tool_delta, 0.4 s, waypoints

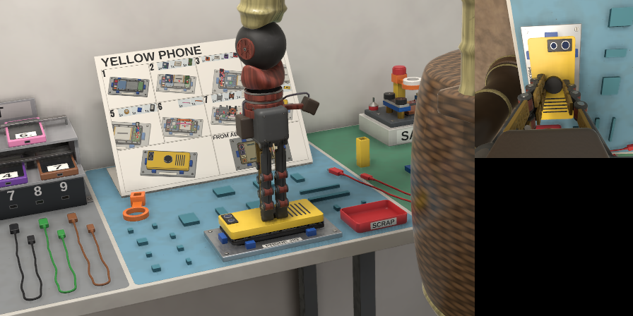R 20 523 1249, 0 100 0, -31 0 95, 32. Base. Camera 1386, -2 33 94, 100 7 0

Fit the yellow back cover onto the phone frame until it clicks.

R500500505500500502494 B500500500
